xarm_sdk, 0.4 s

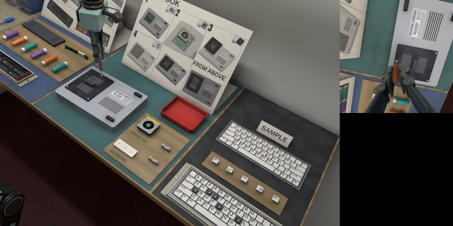R 575 43 116, 0 -1 -100, -88 -48 0, 11. Base. Camera 21 -596 739, 59 35 -73, 59 -80 9
arm.set_servo_cartesian([575.5, 43.0, 115.5, 179.8, -0.7, -61.4])
arm.set_gripper_position(70)
base.move(0.0, 0.0, 0.0)

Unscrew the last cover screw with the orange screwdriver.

arm.set_servo_cartesian([577.3, 42.5, 115.0, 179.7, -1.1, -116.3])
arm.set_gripper_position(37)
base.move(-0.2, 0.1, 0.0)
